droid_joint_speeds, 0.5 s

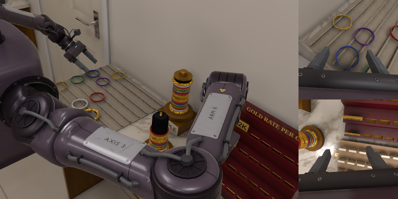R joints 126 76 -125 108 -71 12 112, 474 -344 168, 19 20 -96, 21 -97 -15, 78. L joints 89 77 -121 75 -21 45 -127, 538 425 60, 43 -63 -64, -83 -56 0, 81. Torso joints 758. Base. Camera -62 -659 797, 54 59 -61, 76 -65 5

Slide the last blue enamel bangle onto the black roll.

[0.00, 0.00, 0.00, 0.00, 0.00, 0.00, 0.00, 0.29, -0.25, -0.14, 0.04, -0.12, 0.26, 0.00, 0.10, 0.43, 0.000, 0.000, 0.000, 0.000]
